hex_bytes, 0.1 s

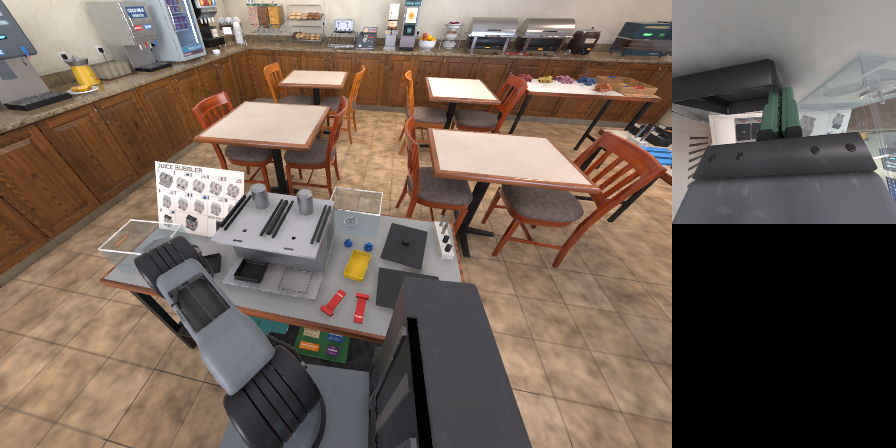R -555 755 582, -14 84 52, -97 0 -26, 2. Base. Head -83 43. Camera 1530, 0 68 73, 100 0 0

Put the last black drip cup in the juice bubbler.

7EC8007E2800800800FFF800800800800800
